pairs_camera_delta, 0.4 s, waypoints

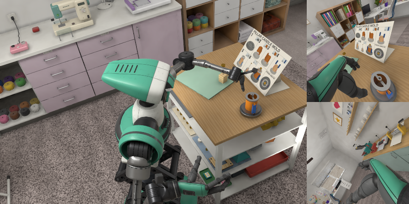R 205 227 988, 65 -63 42, 74 41 -53, 96, tips 15 -12 123, 21 106 124, 4 106 125, -13 107 122, -28 104 102. L 529 -107 1705, 39 63 67, -9 75 -66, 68, tips 16 -3 125, 23 -86 126, 6 -86 125, -10 -40 66, -21 -39 60. Base. Camera 1369, -14 -73 -67

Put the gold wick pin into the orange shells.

R: position x=+0 y=+0 z=+0 thumb thumb_x=+0 thumb_y=+0 thumb_z=+0 | L: position x=-15 y=-59 z=+72 rotation rx=+1.3 ry=-2.6 rz=-3.1 grip=-9 thumb thumb_x=-1 thumb_y=-7 thumb_z=-1 index index_x=+0 index_y=+2 index_z=+0 middle middle_x=+0 middle_y=+4 middle_z=+0 ring ring_x=+0 ring_y=-1 ring_z=+0 little little_x=+0 little_y=+0 little_z=+0 | base forward=+0 left=+0 turn_left=+0.0
